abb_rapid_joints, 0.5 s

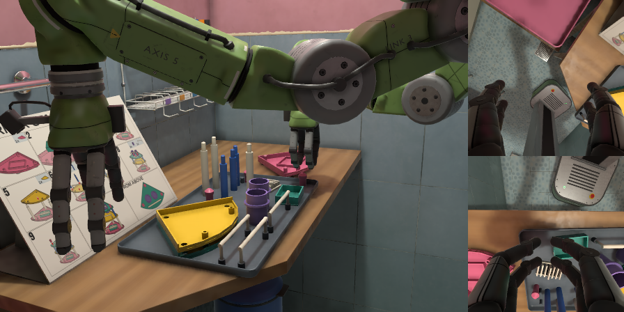R joints 2 -23 52 81 56 -143 -53, 424 -208 86, -1 0 -100, -30 95 0, 14, tips 18 -15 147, 18 15 146, -18 15 146, -18 -15 146. L joints 46 -35 90 60 114 155 -156, 330 451 196, 0 0 -100, 71 -70 0, 126, tips 18 74 147, 18 -74 147, -18 -74 147, -18 74 147. Torso joints 766. Base. Camera -141 731 409, 63 -73 -27, -77 -64 -4
T_ROB_R: MoveAbsJ [1.6,-23.3,52.1,81.0,55.8,-142.6,-53.1], vmax, fine, tool0;
T_ROB_R: g_MoveTo 13.9;
T_ROB_R: Set_thumb [18.4,-14.9,146.7];
T_ROB_R: Set_index [18.4,15.0,146.3];
T_ROB_R: Set_middle [-18.4,15.0,146.3];
T_ROB_R: Set_ring [-18.4,-15.0,146.3];
T_ROB_L: MoveAbsJ [45.6,-34.7,90.4,59.7,114.2,154.9,-155.9], vmax, fine, tool0;
T_ROB_L: g_MoveTo 126.1;
T_ROB_L: Set_thumb [18.4,74.0,146.6];
T_ROB_L: Set_index [18.4,-74.1,146.5];
T_ROB_L: Set_middle [-18.4,-74.1,146.5];
T_ROB_L: Set_ring [-18.4,74.1,146.5];
Set_torso [766.5];
Set_base [0.0,0.0,0.0];

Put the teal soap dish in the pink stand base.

T_ROB_R: MoveAbsJ [-2.3,-17.3,45.9,78.2,51.2,-135.8,-58.8], vmax, fine, tool0;
T_ROB_R: Set_thumb [18.4,-14.1,145.9];
T_ROB_R: Set_index [18.4,14.9,146.4];
T_ROB_R: Set_middle [-18.4,14.9,146.4];
T_ROB_R: Set_ring [-18.4,-14.9,146.4];
T_ROB_L: MoveAbsJ [45.7,-34.8,90.5,59.8,114.2,154.9,-156.0], vmax, fine, tool0;
Set_base [0.1,0.0,0.0];
